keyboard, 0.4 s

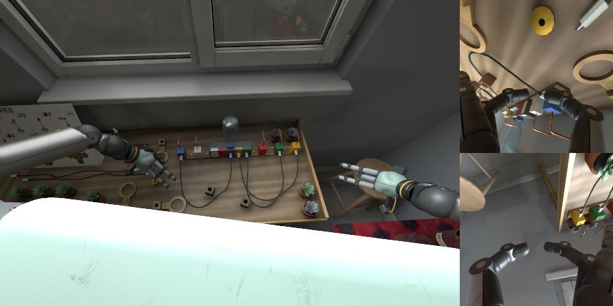R 504 618 253, -4 77 63, -99 -13 9, 21, tips 0 -20 129, 23 102 129, 0 19 130, -23 103 129. L -286 721 333, 51 86 7, -49 22 84, 22, tips 0 21 129, 23 -103 129, 0 -19 131, -23 -102 129. Base. Camera 1555, 0 87 48, 100 0 0

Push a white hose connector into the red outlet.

L> a87 f17 s7 i6 e19 j1 x1
